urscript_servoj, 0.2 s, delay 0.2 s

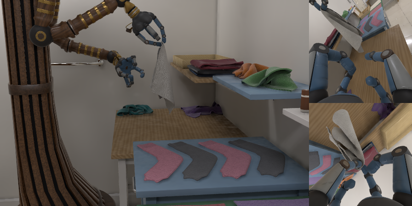R joints 13 -22 -13 141 -6 -77 5, 527 -235 1227, 67 -5 -74, 73 -13 67, 4, tips 0 -8 178, 34 0 132, 1 15 181, -34 0 133. L joints -37 -23 23 96 86 -54 -5, 449 11 1031, 33 -88 -34, -94 -35 0, 47, tips 0 32 176, 34 0 132, 0 -35 179, -34 0 132. Torso joints 724. Camera 46 -1943 1282, 25 95 -20, 97 -26 -1
servoj([0.2252, -0.3791, -0.2276, 2.4549, -0.1010, -1.3475, 0.0822]) # right
rq_move(250) # right
set_thumb([0.000, -0.008, 0.178]) # right
set_index([0.034, 0.000, 0.132]) # right
set_middle([0.001, 0.015, 0.181]) # right
set_ring([-0.034, 0.000, 0.133]) # right
servoj([-0.6460, -0.4096, 0.4050, 1.6789, 1.4979, -0.9380, -0.0867]) # left
rq_move(194) # left
set_thumb([0.000, 0.032, 0.176]) # left
set_index([0.034, 0.000, 0.132]) # left
set_middle([0.000, -0.035, 0.179]) # left
set_ring([-0.034, 0.000, 0.132]) # left
set_torso([0.724])

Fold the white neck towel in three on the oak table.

rq_move(255) # right
set_thumb([0.000, -0.004, 0.175]) # right
set_middle([0.000, 0.005, 0.176]) # right
set_ring([-0.033, 0.000, 0.133]) # left
